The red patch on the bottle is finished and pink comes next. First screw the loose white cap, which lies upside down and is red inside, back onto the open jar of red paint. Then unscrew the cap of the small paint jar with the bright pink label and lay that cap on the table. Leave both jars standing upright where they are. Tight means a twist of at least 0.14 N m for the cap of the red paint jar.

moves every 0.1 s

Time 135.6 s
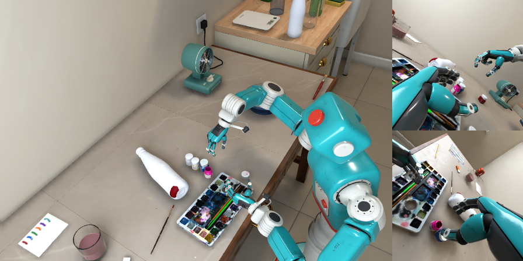C545 R503713437501600495419498441034t510509582i516553583m504552582r494526543l486526539e554696484 L518725411500492600600507500053t510500582i514437582m503437583r491437580l482437571e560726330

hold
hold
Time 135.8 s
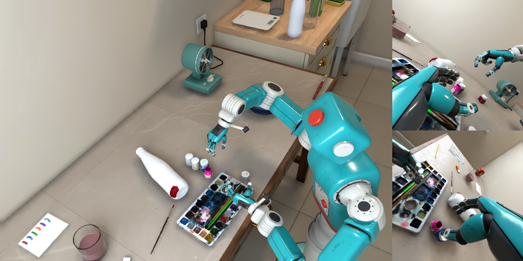C545 R503713437501600495419498441034t510509582i516553583m504552582r494526543l486526539e554696484 L518725411500492600600507500053t510500582i514437582m503437583r491437580l482437571e560726330

done
